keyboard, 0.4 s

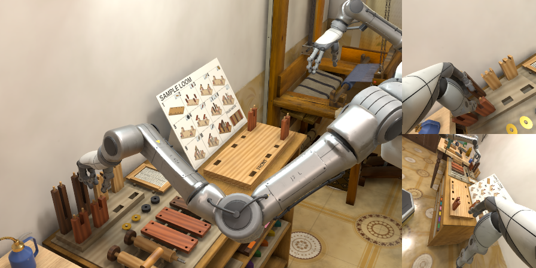R 469 674 1648, 0 100 0, -88 0 -47, 104, tips 9 -10 133, 26 112 135, 6 113 135, -10 43 72. L -309 759 1020, -10 99 6, 84 11 -52, 23, tips 15 -31 134, 26 -70 136, 6 -70 135, -11 -43 71. Base. Camera 1678, -1 51 86, 100 2 0

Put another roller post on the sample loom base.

L> a7 f56 s2
